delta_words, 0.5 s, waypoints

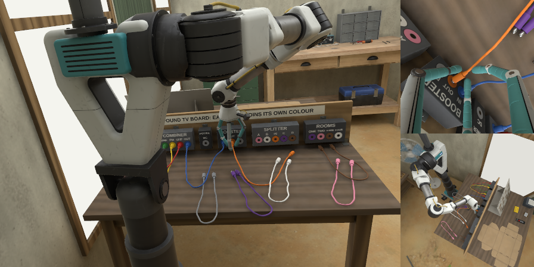R 71 554 1121, 1 98 21, -95 7 -32, 23, tips 0 -20 199, 14 9 198, -15 9 199. Base. Camera 616, -5 40 92, 99 11 0

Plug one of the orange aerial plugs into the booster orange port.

R near 4 tipnear 4 ccw 3 tipright 1 open 6t500500500i506501502m498500500 B500500500
